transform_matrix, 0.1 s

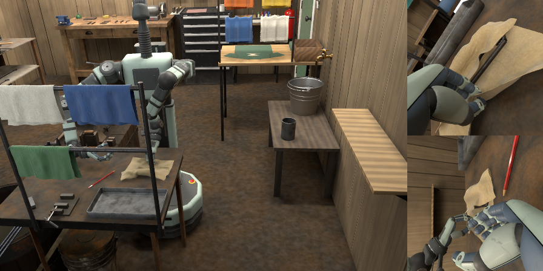R 395 -198 812, -21 87 45, 65 47 -60, 39, tips 13 14 104, 18 65 105, 3 66 105, -11 66 102. L 418 22 735, 11 -2 -99, -98 19 -11, 0, tips 13 -40 101, 17 -47 104, 3 -46 104, -10 -45 102. Base. Camera 1969 364 1724, -88 -3 -47, -1 100 -4
right matrix: 0.727 0.652 -0.213 0.395 -0.165 0.468 0.868 -0.198 0.666 -0.596 0.448 0.812; gripper: 0.039; thumb: 0.013 0.014 0.104; index: 0.018 0.065 0.105; middle: 0.003 0.066 0.105; ring: -0.011 0.066 0.102
left matrix: -0.189 -0.976 0.106 0.418 -0.982 0.189 -0.016 0.022 -0.004 -0.107 -0.994 0.735; gripper: 0.000; thumb: 0.013 -0.040 0.101; index: 0.017 -0.047 0.104; middle: 0.003 -0.046 0.104; ring: -0.010 -0.045 0.102
base: 0.000 0.000 0.000

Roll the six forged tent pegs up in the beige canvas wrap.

right gripper: 0.040
left matrix: -0.189 -0.976 0.107 0.423 -0.982 0.189 -0.016 0.022 -0.004 -0.108 -0.994 0.744; thumb: 0.016 -0.058 0.091; index: 0.017 -0.032 0.098; middle: 0.004 -0.040 0.101; ring: -0.010 -0.043 0.102
